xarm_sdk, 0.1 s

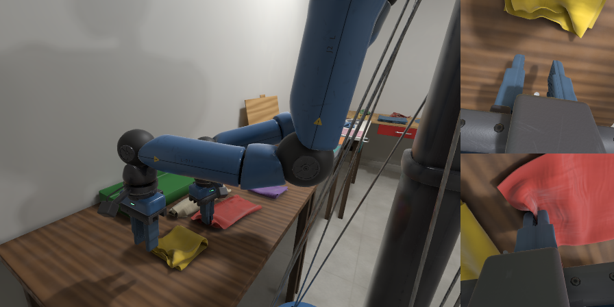R 389 117 27, -1 -5 -100, -22 -97 5, 3. L 398 335 82, 0 -1 -100, -100 0 0, 30. Base. Camera -2 626 456, 50 -80 -32, -84 -54 4
right.set_servo_cartesian([388.9, 116.9, 26.9, 177.2, 0.2, -12.9])
right.set_gripper_position(28)
left.set_servo_cartesian([397.5, 334.9, 81.6, 179.9, -0.4, -89.7])
left.set_gripper_position(267)
base.move(0.0, 0.0, 0.0)

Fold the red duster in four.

right.set_servo_cartesian([386.4, 107.9, 39.6, 178.2, 0.4, -12.9])
right.set_gripper_position(0)
left.set_servo_cartesian([397.4, 334.8, 81.5, 179.9, -0.4, -89.7])
base.move(0.1, 0.1, 0.0)
